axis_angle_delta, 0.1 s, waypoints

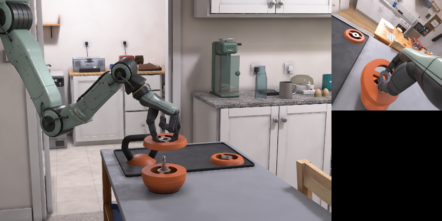R 632 -193 164, 2 0 -100, 100 0 2, 21, tips 23 29 149, 21 84 150, 8 54 76, -13 52 68. Camera 654 -1639 529, -1 98 -18, 100 1 0

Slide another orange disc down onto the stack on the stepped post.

position: -0.4 -1.6 0.1; rotation: -0.10 -0.64 -0.76 0.3; gripper: 0.5; thumb: 0.3 3.3 -1.1; index: 0.5 -3.2 -1.1; middle: 0.0 -0.1 0.1; ring: 0.0 0.0 0.0
